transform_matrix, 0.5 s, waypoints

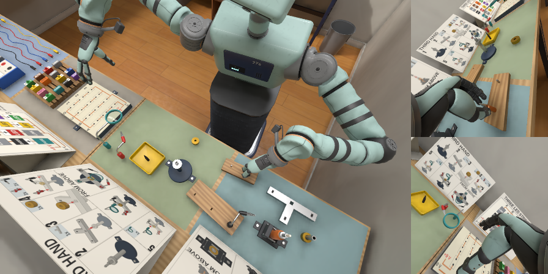R 443 -420 238, 0 0 -100, 98 -21 0, 81, tips 13 -10 103, 18 89 104, 3 90 105. L 494 154 60, 0 0 -100, -75 66 0, 15, tips 13 -26 105, 20 -53 106, 5 -53 105. Base. Camera 719 95 694, -40 -20 -90, -42 91 -2
right matrix: 0.206 0.979 -0.002 0.443 0.979 -0.206 0.002 -0.420 0.002 -0.002 -1.000 0.238; gripper: 0.081; thumb: 0.013 -0.010 0.103; index: 0.018 0.089 0.104; middle: 0.003 0.090 0.105
left matrix: -0.661 -0.750 0.000 0.494 -0.750 0.661 0.000 0.154 0.000 0.000 -1.000 0.060; gripper: 0.015; thumb: 0.013 -0.026 0.105; index: 0.020 -0.053 0.106; middle: 0.005 -0.053 0.105
base: 0.000 0.000 0.000

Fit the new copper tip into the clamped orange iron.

right matrix: 0.201 0.980 -0.001 0.443 0.980 -0.201 0.005 -0.420 0.005 -0.002 -1.000 0.238
left matrix: -0.661 -0.750 0.002 0.494 -0.750 0.661 0.000 0.154 -0.001 -0.001 -1.000 0.043; thumb: 0.012 -0.026 0.105
